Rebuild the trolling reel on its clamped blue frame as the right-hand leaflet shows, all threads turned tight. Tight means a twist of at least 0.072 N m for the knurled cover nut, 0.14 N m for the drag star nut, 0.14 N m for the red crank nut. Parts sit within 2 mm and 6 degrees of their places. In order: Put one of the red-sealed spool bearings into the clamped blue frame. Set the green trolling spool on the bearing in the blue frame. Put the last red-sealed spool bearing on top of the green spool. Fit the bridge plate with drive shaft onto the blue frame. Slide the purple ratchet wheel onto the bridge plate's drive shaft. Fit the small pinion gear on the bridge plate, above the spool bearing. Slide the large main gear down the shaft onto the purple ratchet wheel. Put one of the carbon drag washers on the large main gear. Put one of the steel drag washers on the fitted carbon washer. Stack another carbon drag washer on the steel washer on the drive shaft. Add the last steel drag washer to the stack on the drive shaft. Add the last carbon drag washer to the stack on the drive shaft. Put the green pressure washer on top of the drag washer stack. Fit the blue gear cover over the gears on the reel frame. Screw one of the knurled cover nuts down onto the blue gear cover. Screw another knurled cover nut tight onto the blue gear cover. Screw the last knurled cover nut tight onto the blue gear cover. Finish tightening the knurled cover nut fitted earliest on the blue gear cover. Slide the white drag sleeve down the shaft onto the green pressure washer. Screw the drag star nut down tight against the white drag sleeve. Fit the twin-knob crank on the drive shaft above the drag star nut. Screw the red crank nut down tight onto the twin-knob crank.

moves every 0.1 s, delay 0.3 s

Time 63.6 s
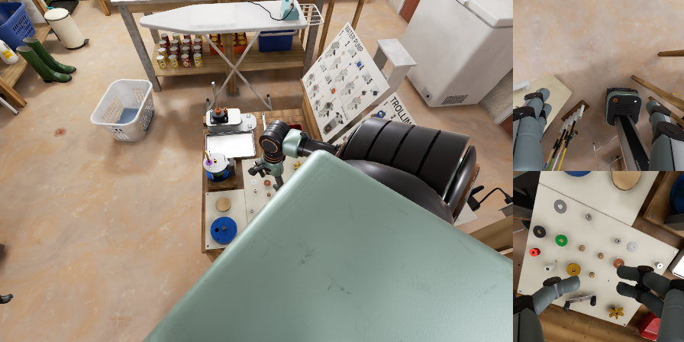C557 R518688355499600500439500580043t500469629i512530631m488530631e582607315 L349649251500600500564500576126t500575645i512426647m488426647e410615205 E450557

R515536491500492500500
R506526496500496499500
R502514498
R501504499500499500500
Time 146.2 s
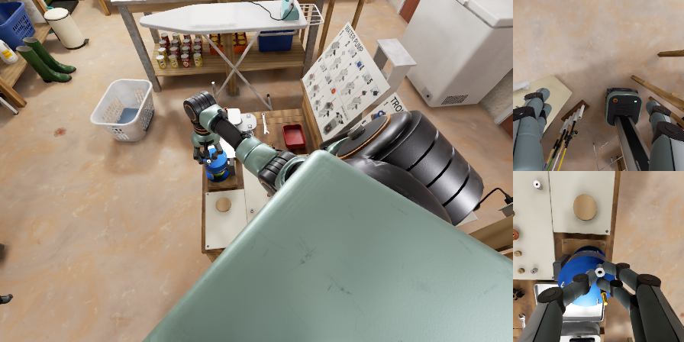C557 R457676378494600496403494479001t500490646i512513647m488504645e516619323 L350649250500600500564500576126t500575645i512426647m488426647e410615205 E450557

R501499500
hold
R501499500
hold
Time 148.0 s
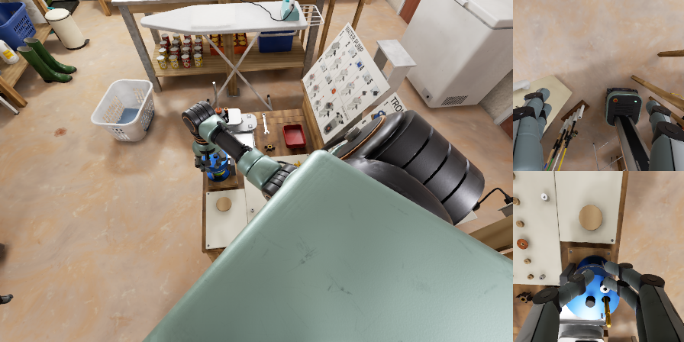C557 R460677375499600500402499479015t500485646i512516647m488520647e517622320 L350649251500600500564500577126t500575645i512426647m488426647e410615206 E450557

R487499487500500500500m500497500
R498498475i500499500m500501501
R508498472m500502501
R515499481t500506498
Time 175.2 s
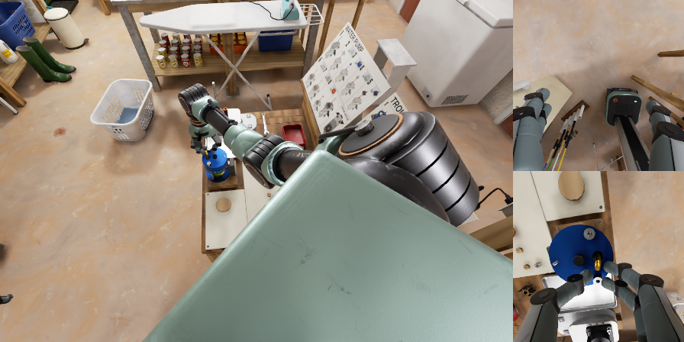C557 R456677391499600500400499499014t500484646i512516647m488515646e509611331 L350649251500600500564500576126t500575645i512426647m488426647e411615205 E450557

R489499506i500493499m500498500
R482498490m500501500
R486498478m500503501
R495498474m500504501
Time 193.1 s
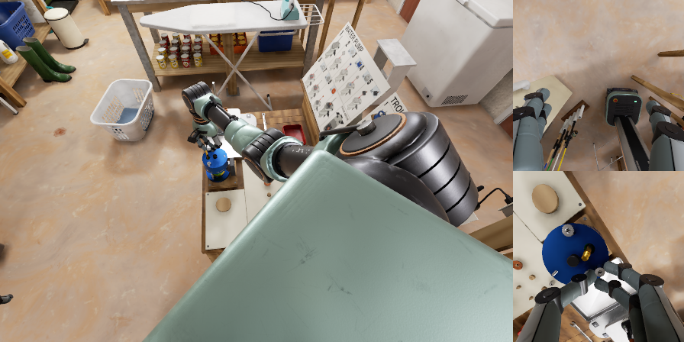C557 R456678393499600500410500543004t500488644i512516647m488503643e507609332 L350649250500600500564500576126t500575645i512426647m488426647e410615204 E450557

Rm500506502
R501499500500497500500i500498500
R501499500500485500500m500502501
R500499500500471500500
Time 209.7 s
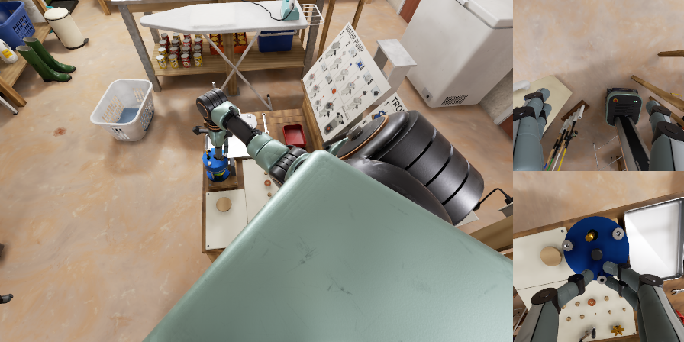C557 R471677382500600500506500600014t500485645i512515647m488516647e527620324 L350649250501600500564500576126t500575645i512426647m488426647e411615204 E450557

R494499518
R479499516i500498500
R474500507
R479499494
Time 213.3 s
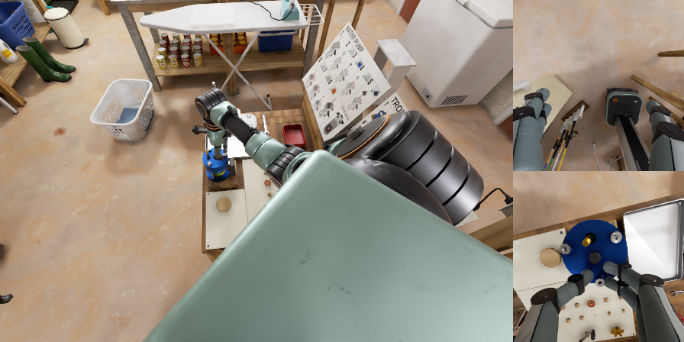C557 R470677383500600500506500600014t500485645i512515646m488518647e525619324 L350649250501600500564500576126t500575645i512426647m488426647e411615204 E450557

R502500516i500491498
R485499518i500496499
R476499512i500499500
R478499500
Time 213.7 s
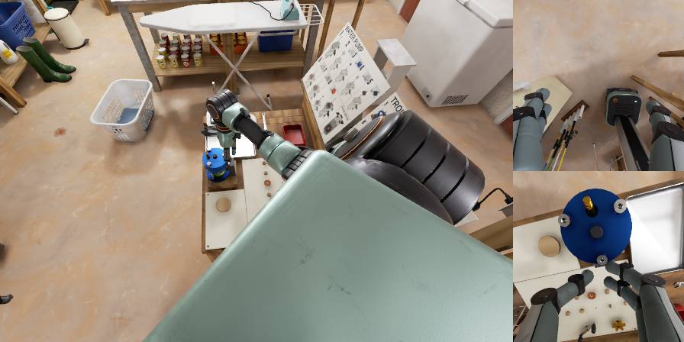C557 R473677387500600500507500600013t500485645i512515646m488514647e527619327 L349649251500600500564500577126t500575645i512426647m488426647e409615205 E450557

R482498491t500505499
R499499485t500508498
R516499481t500503499
R525499486
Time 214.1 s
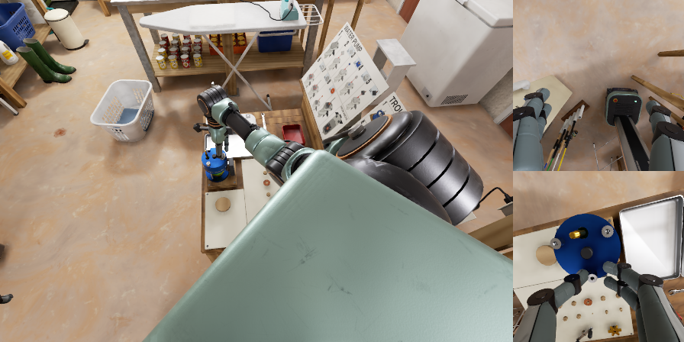C557 R467677386500600500506500600014t500483646i512514647m488514647e520617327 L350649251500600500564500576126t500575645i512426647m488426647e410615205 E450557

R524499497t500499500
R519500507
R501499515i500491498
R486499518i500497499
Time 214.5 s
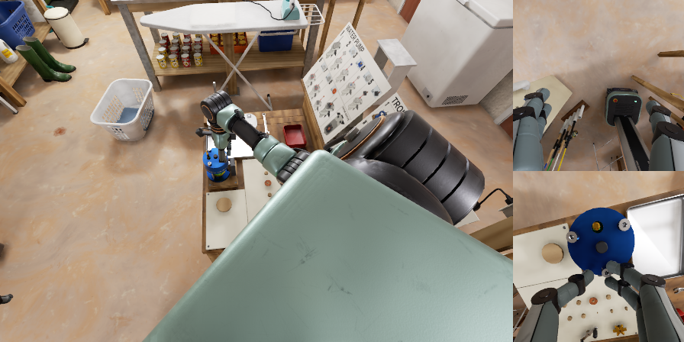C557 R475677383500600500506500600015t500485645i512519648m488515647e529620324 L350649250500600500564500576126t500575645i512426647m488426647e411615204 E450557

R476499513
R478499501
R482498491t500505499
R500499484t500508498
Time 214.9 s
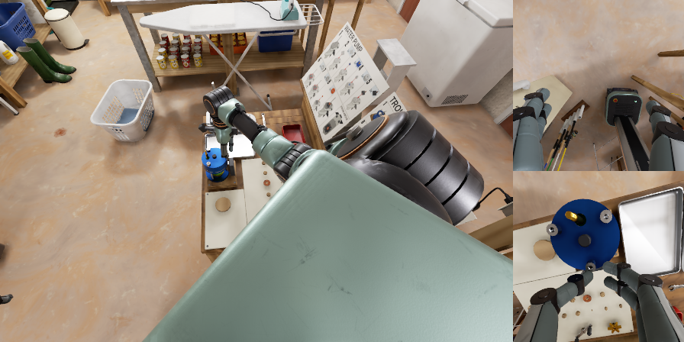C557 R471678388501600499506501600017t500480646i512514646m488515647e522617329 L349649251500600500564500576126t500575645i512426647m488426647e410615205 E450557

R516499481
R525499486t500501500
R524499497
R519501508
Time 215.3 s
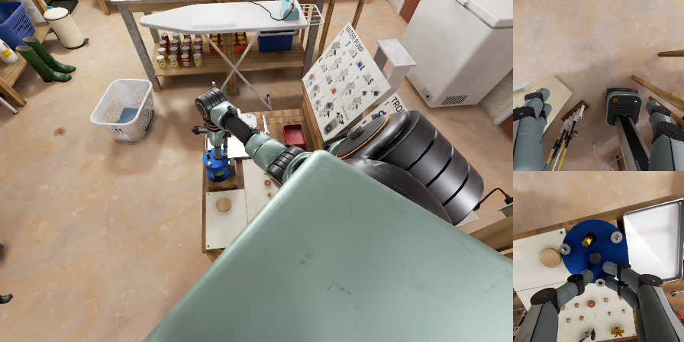C557 R470677383500600500506500600014t500485645i512514646m488518648e525619324 L350649250500600500564500576126t500575645i512426647m488426647e411615204 E450557

R502500516i500491498
R486499518i500496499
R476499512i500499500
R478499500
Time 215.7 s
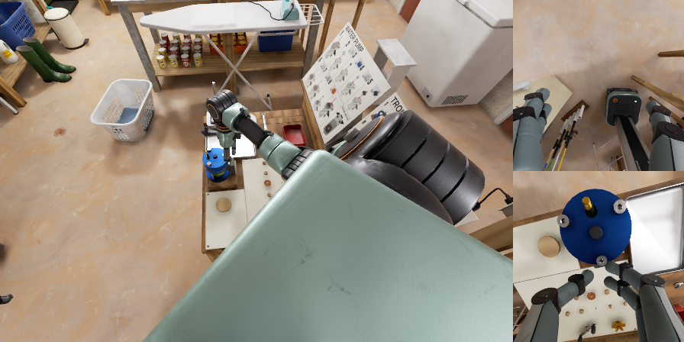C557 R474678386500600500506500600013t500485645i512515647m488515647e528619327 L350649250500600500564500576126t500575645i512426647m488426647e410615205 E450557

R480497490i500501500
R497499485t500507498
R515500481
R523499488t500501500
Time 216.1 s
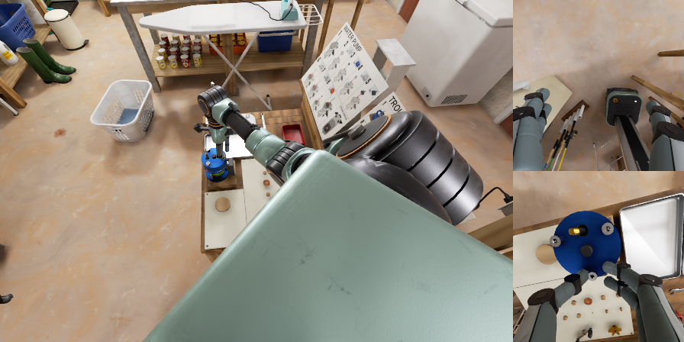C557 R467677386500600500506500600014t500483646i512514647m488515647e520617328 L350649251500600500564500576126t500575645i512426647m488426647e410615205 E450557

R519499501
R515500508
R507499505i500493498
Ri500496499
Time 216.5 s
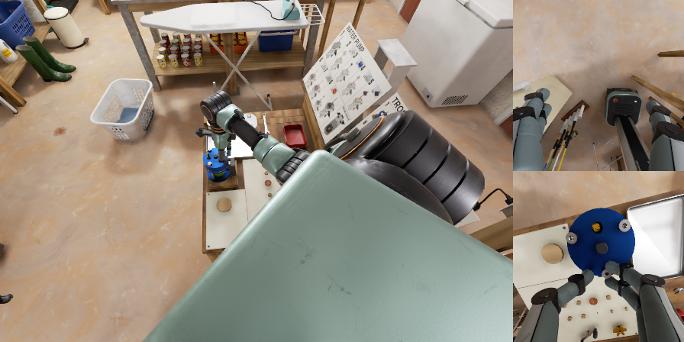C557 R473677383500600500506500600015t500485645i512520648m488515647e528620324 L350649250500600500564500576126t500575645i512426647m488426647e411615204 E450557

Ri500499500
hold
hold
R498499505
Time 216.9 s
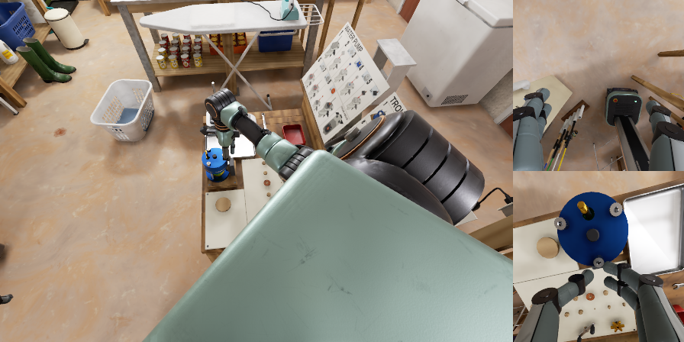C557 R474677385500600500506500600012t500485646i512514646m488515647e528619326 L350649251500600500564500576126t500575645i512426647m488426647e410615205 E450557

R495499511
R486498511
R480499505
R480498496t500502499
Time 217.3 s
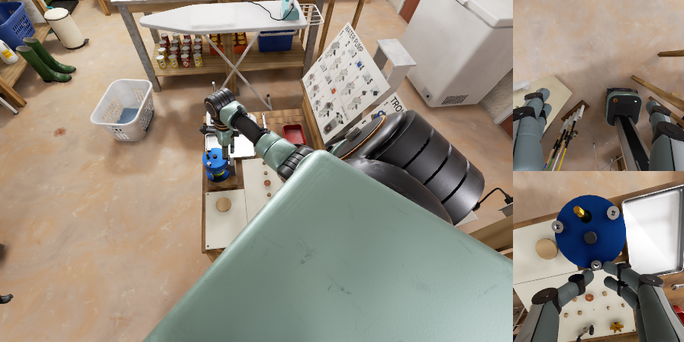C557 R473678387500600500507500600012t500485646i512514647m488515647e526618327 L350649251500600500564500576126t500575645i512426647m488426647e410615205 E450557

R489499488t500507498
R507500483t500506498
R521499482t500502499
R526498491
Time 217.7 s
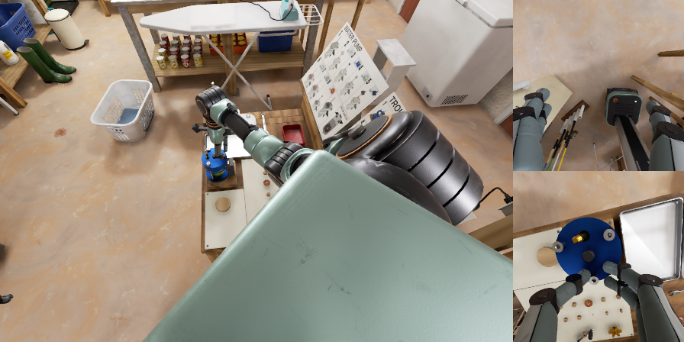C557 R467677386500600500506500600014t500483646i512514647m488515647e520617327 L350649251500600500564500577126t500575645i512426647m488426647e410615205 E450557

R522499502t500499500
R511500511i500492498
R493499518i500493498
R479499516i500498499
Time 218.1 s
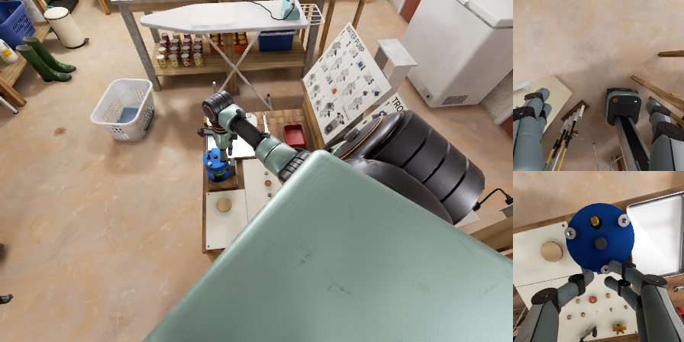C557 R475677383500600500506500600015t500485645i512520648m488515647e530620324 L350649250500600500564500576126t500575645i512426647m488426647e411615204 E450557

R475500507
R479498496
R489498488t500507499
R509500482t500506499
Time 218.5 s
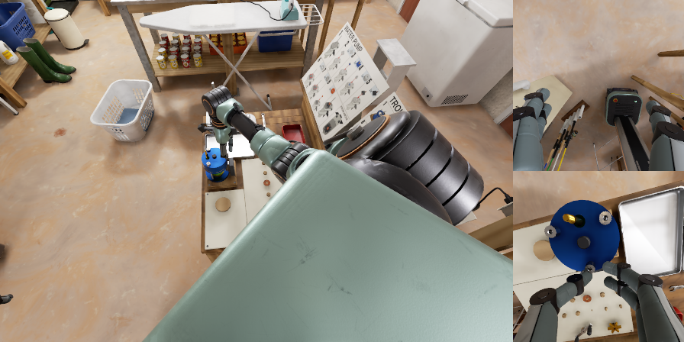C557 R468678388500600499506501600019t500478647i512514646m488515647e521616329 L349649251500600500564500576126t500575645i512426647m488426647e409615205 E450557

R522499482t500502500
R526499491
R522499502t500499500i500499500
R510500511i500492498
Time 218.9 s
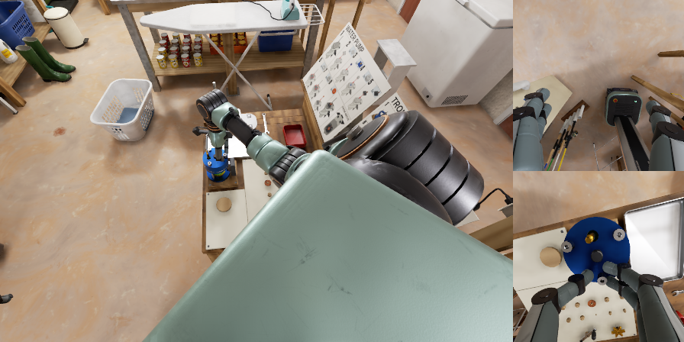C557 R471678382500600500506500600013t500486645i512515647m488516647e527620324 L350649250500600500564500576126t500575645i512426647m488426647e411615204 E450557

R493499518i500493498
R480499516i500498500
R476499507
R480498496
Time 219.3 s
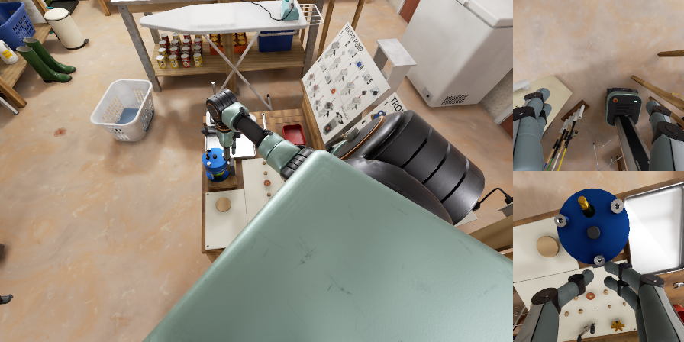C557 R473678387500600500507500600013t500485645i512514646m488515647e526618327 L350649250500600500564500577126t500575645i512426647m488426647e409615205 E450557

R486498487t500507498
R507500482t500507498
R520499483t500502500
R522499494
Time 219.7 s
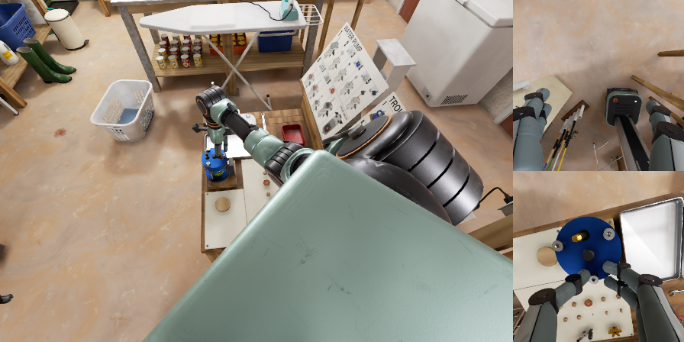C557 R467677386500600500506500600014t500483646i512514647m488515647e520617327 L350649251500600500564500576126t500575645i512426647m488426647e410615205 E450557

R516499506t500499500m500497499
R515500509t500499500
R507499505500498500500i500495498
R499499504500486500500
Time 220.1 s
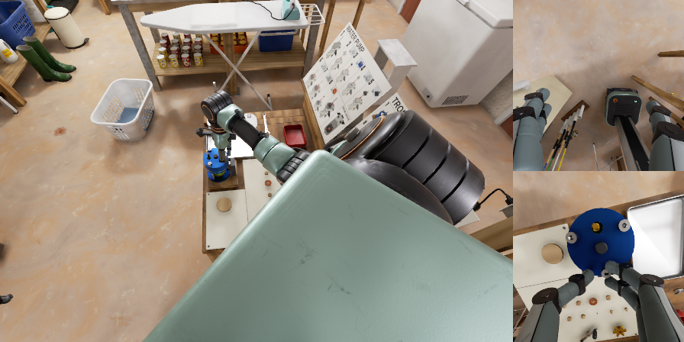C557 R473677384500600500506500600014t500485646i512518648m488515647e528619325 L350649250500600500564500576126t500575645i512426647m488426647e411615204 E450557

R493500503500473500500i500500499
R490500502500466500500i500501500
R491499500500466500500
R496499499500478500500
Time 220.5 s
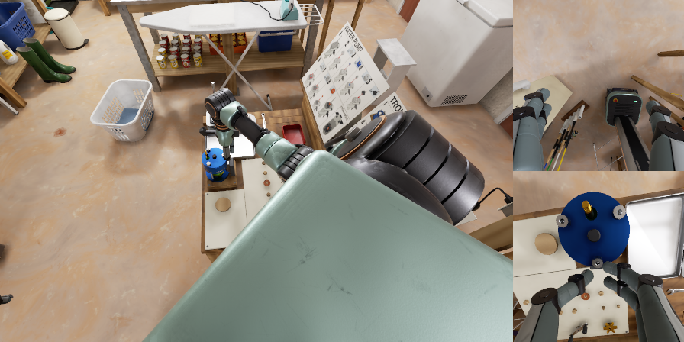C557 R473678386500600500487500599012t500485645i512514646m488514647e526618326 L350649250500600500564500576126t500575645i512426647m488426647e410615205 E450557

hold
R501499499501498500500
hold
hold
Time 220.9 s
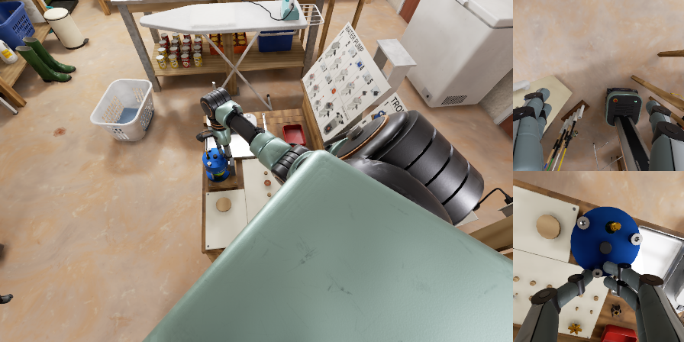C557 R471678386500600500456500590013t500484645i512514646m488514647e524618327 L350649250500600500564500576126t500575645i512426647m488426647e410615205 E450557

R501499498t500504500i500496500m500496500
R502499496t500505500m500495500
Rt500505500i500495500m500495500
R502499498t500499500i500500501m500495500
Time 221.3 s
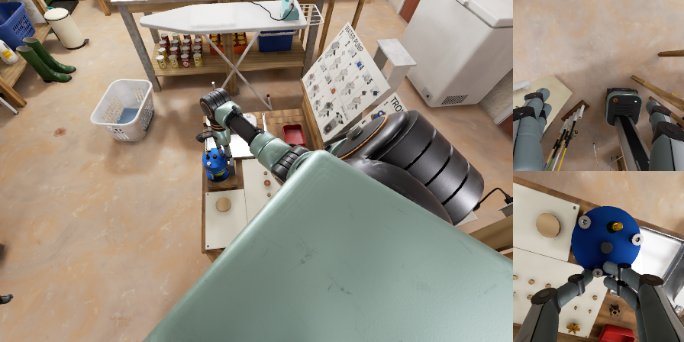C557 R471678386500600500455500589011t500485645i512514646m488513647e524618326 L350649250500600500564500576126t500575645i512426647m488426647e410615205 E450557

Ri500500499m500495500
Rt500502499i500498499m500499500
Rt500511496i500491497m500495497
Rt500518492i500485494m500490494
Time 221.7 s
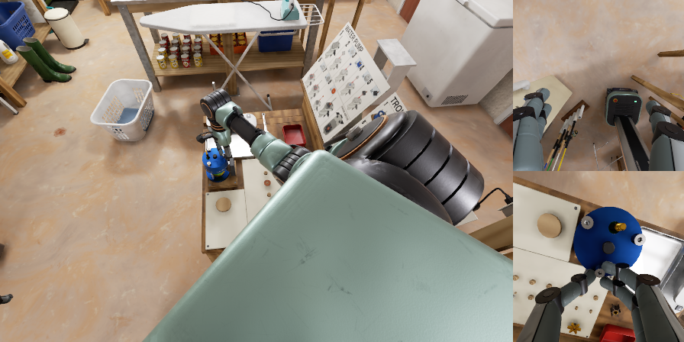C557 R471678385500600500455500590006t500487646i512513647m488507647e525619326 L350649250500600500564500576126t500575645i512426647m488426647e410615205 E450557

R501499499500501500500m500491495
R501499499500507500500t500508497i500490497m500499500
R501499499500514500500t500507497i500490496
R501499499500517500500
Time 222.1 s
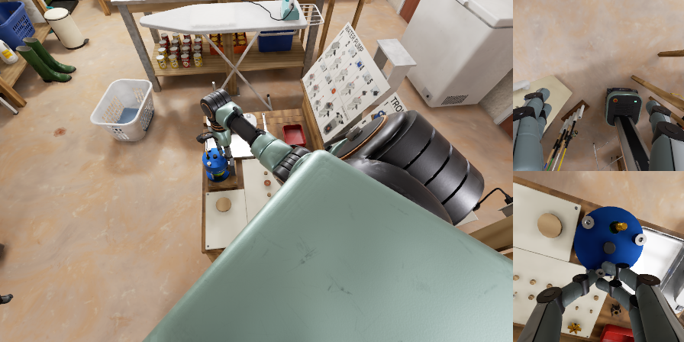C557 R471678385500600500457500590000t500491644i512512647m488500643e525619326 L350649251500600500564500576126t500575645i512426647m488426647e410615205 E450557

R501499499500517500500
R501499499500517500500
R501499499500517500500t500509496i500489496m500499499
R501499499500517500500t500511494i500488495m500497498
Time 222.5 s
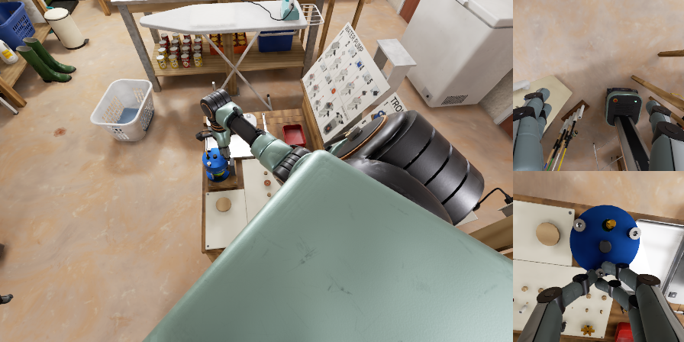C557 R471678385500600500476500597000t500491645i512512647m488502644e525619326 L350649251500600500564500576126t500575645i512426647m488426647e410615205 E450557

R501499499500516500500t500513493i500486494m500496497
R502499499500513500500t500515492i500485493m500495497
R503499500500509500500t500516492i500483493m500494497
R503499500500506500500t500518491i500482492m500493497
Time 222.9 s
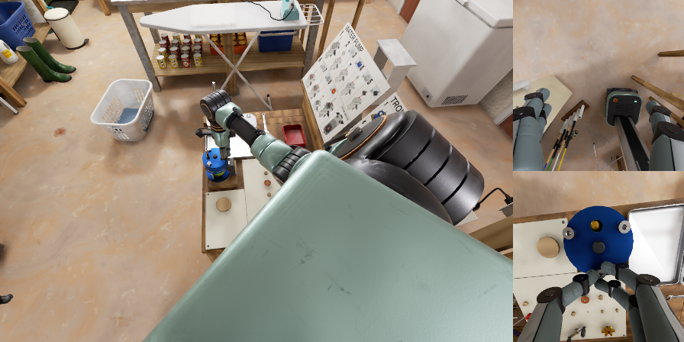C557 R471678385500600500503500600000t500492644i512511646m488500643e525619326 L350649251500600500564500576126t500575645i512426647m488426647e410615205 E450557

R503498500500506500500
R503498500500506500500i500482492
R503499500500505500500
R504499500500505500500t500518490m500494497
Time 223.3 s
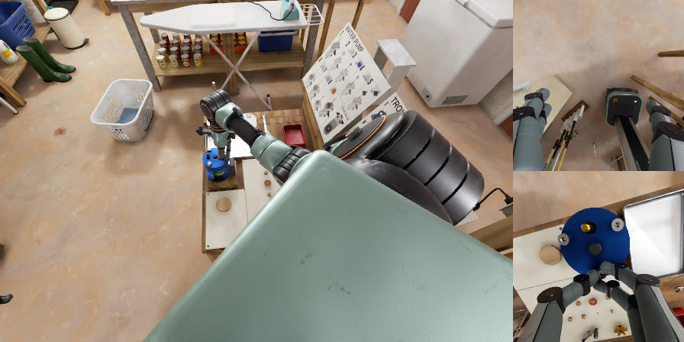C557 R471678384500600500511500599000t500493644i512511646m488499642e525619325 L350649251500600500564500576126t500575645i512426647m488426647e411615205 E450557

R504499500500506499500
R504499500500506499500
R504499500500506499500
R502499500500498500500
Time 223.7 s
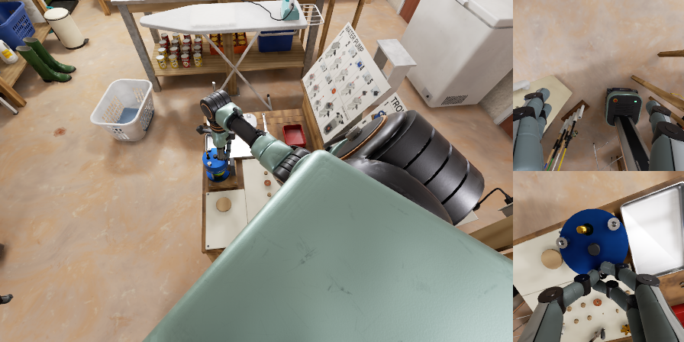C557 R471678384499600499519501598000t500493644i512511646m488498642e525619325 L350649250500600500564500576126t500575645i512426647m488426647e411615205 E450557

hold
hold
R502499500500500500500
hold
